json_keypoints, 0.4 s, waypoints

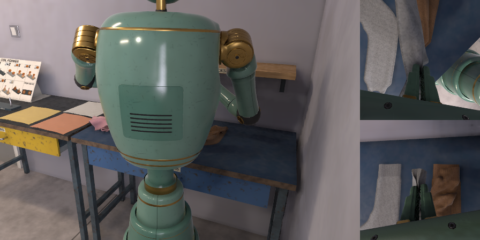R 521 -171 925, 57 -4 -82, -7 -100 0, 5. L 326 33 929, 7 -26 -96, -97 -25 0, 5. Base. Camera -869 -136 1390, 93 7 -36, 8 -100 2
{"right": {"points": [453.2, -166.3, 1024.1, 522.0, -158.9, 925.2, 520.2, -184.0, 925.3]}, "left": {"points": [317.8, 63.9, 1044.3, 313.9, 29.8, 928.7, 337.8, 36.1, 928.6]}, "base": [0.0, 0.0, 0.000]}

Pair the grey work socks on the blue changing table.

{"right": {"points": [471.3, -132.0, 1010.2, 539.9, -122.7, 911.3, 538.2, -149.4, 911.2]}, "left": {"points": [331.7, 95.6, 1026.2, 326.0, 62.3, 910.3, 351.3, 69.0, 910.1]}, "base": [0.0, 0.3, 0.000]}
